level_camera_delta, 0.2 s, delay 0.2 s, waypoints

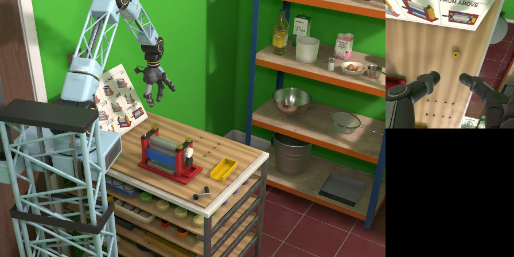R -183 1176 2251, 1 100 -3, 47 3 88, 37, tips 0 -31 176, 30 125 157, 0 29 178, -30 124 157. Base. Camera 1347, 0 51 86, 100 0 0

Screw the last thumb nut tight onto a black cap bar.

R500590520506459500499t500500500i500501500m500500500r500500500 B500500500
